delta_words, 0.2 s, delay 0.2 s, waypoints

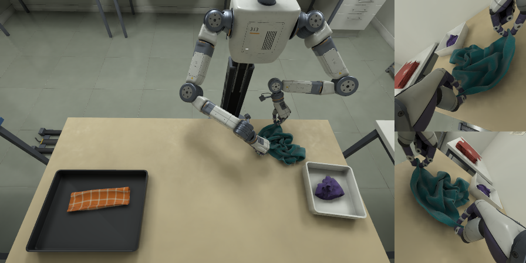R 340 942 487, 7 100 -2, 98 -7 -17, 0, tips 16 38 123, 16 55 123, 6 45 63, -10 43 56, -22 42 51. L 476 941 671, 4 100 -6, -53 7 85, 0, tips 16 -38 123, 17 -55 124, 7 -45 63, -10 -43 56, -22 -42 51. Base. Camera 992, 1 84 54, 100 -2 0

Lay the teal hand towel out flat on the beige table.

R up 6 tipleft 1 open 1t501513496i501489496m500500500r500500500l501499500 L up 6 tipaway 0t501486496i502510497m500500500r500501501l500500500
